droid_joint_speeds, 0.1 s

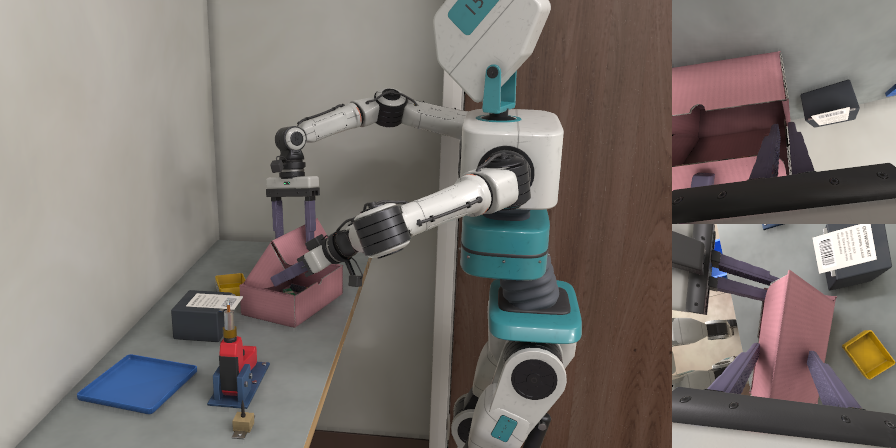R joints 104 3 -116 57 128 -73 152, 544 20 162, -8 21 -98, 95 -28 -14, 78. L joints 80 50 -109 122 7 -55 91, 551 133 114, 81 -24 -54, 28 96 0, 14. Torso joints 374. Base. Camera 75 1701 757, 20 -93 -30, -98 -21 0

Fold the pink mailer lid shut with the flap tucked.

[0.00, 0.00, 0.00, -0.01, 0.00, 0.00, -0.01, 0.39, 0.13, 0.45, 0.03, 0.58, 0.11, -0.15, -0.15, 0.89, 0.000, 0.000, 0.000, 0.00]
